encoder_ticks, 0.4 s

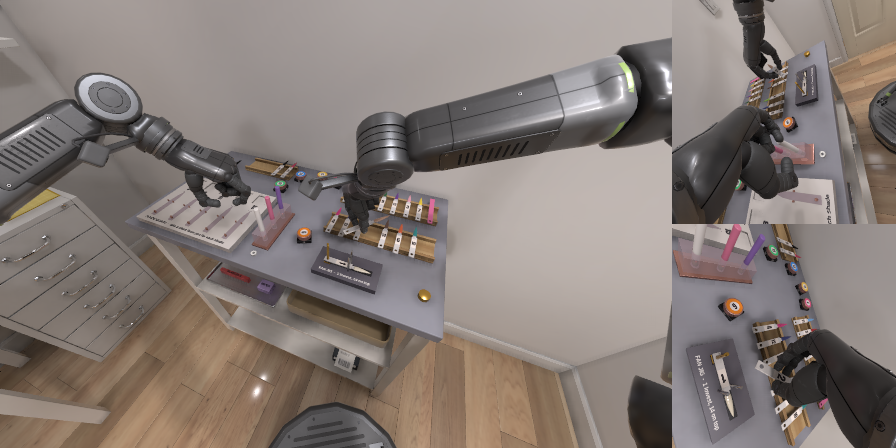R joints 137 30 -122 115 85 -66 70, 472 -119 106, -11 -20 -97, 98 15 -14, 10, tips 15 34 125, 24 59 125, 7 59 125, -9 41 63, -22 39 57. L joints 99 42 -75 80 121 -82 -54, 523 155 139, 0 -6 -100, 6 100 -6, 13, tips 17 -27 106, 18 -67 107, 7 -43 74, -9 -40 66, -21 -39 59. Torso joints 210. Base. Head -8 38. Camera 141 -11 448, 70 -11 -71, -14 -99 2
3606,2391,660,3358,3020,1298,2845,10,15,34,125,24,59,125,7,59,125,-9,41,63,-22,39,57,3171,2530,1195,2957,3424,1112,1438,13,17,-27,106,18,-67,107,7,-43,74,-9,-40,66,-21,-39,59,210,0,0,2048,1957,2479

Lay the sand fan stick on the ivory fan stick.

3608,2229,664,3254,3200,1128,3086,0,15,37,124,23,57,125,7,58,124,-10,41,63,-21,39,57,3173,2530,1196,2959,3425,1112,1440,13,17,-28,106,17,-66,107,7,-43,74,-10,-40,66,-21,-39,59,209,0,0,2048,1957,2479
